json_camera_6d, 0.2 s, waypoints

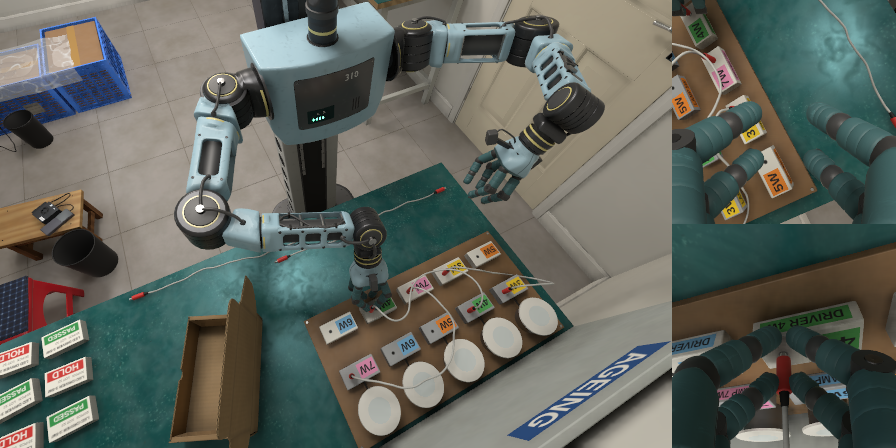R 82 184 765, 9 79 60, 98 -17 8, 2, tips 19 -9 131, 19 9 131, -19 11 132, -19 -11 131. L 319 -79 710, -45 56 69, 5 -76 65, 28, tips 19 22 131, 19 -22 131, -19 -22 131, -19 22 131. Base. Camera 816, 2 -47 -88
{"right": {"position": [0.082, 0.184, 0.765], "rotation": [-0.169, -0.581, 0.796, 0.981, -0.175, 0.081], "gripper": 0.002, "thumb": [0.019, -0.009, 0.131], "index": [0.019, 0.009, 0.131], "middle": [-0.019, 0.011, 0.132], "ring": [-0.019, -0.011, 0.131]}, "left": {"position": [0.319, -0.079, 0.710], "rotation": [-0.893, -0.325, -0.312, 0.050, -0.759, 0.649], "gripper": 0.028, "thumb": [0.019, 0.022, 0.131], "index": [0.019, -0.022, 0.131], "middle": [-0.019, -0.022, 0.131], "ring": [-0.019, 0.022, 0.131]}, "base": [0.000, 0.000, 0.000]}

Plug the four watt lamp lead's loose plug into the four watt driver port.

{"right": {"position": [0.082, 0.187, 0.769], "rotation": [-0.170, -0.587, 0.792, 0.981, -0.174, 0.082], "gripper": 0.002, "thumb": [0.019, -0.009, 0.131], "index": [0.019, 0.009, 0.131], "middle": [-0.019, -0.012, 0.120], "ring": [-0.019, 0.013, 0.118]}, "left": {"position": [0.319, -0.078, 0.710], "rotation": [-0.892, -0.326, -0.313, 0.050, -0.760, 0.648], "gripper": 0.028, "thumb": [0.019, 0.022, 0.131], "index": [0.019, -0.022, 0.131], "middle": [-0.019, -0.022, 0.131], "ring": [-0.019, 0.022, 0.131]}, "base": [0.000, 0.000, 0.000]}
